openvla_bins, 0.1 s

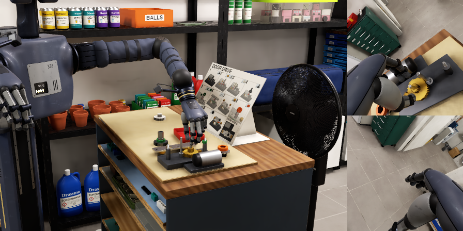R -374 7 953, 0 96 29, 82 17 -55, 96, tips 15 -12 123, 21 106 124, 4 106 125, -13 107 122, -28 104 102. L 60 82 1436, 0 96 29, -42 -26 87, 33, tips 15 -23 125, 24 -71 125, 6 -71 125, -10 -40 66, -22 -39 60. Base. Camera 590, 0 -96 -29

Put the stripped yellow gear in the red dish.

128 128 128 128 128 128 255 128 128 128 128 128 128 128 128 128 128 128 128 128 128 128 128 135 130 128 128 128 88 128 128 128 128 128 128 128 128 128 128 128 128 128 128 128 128 128 128
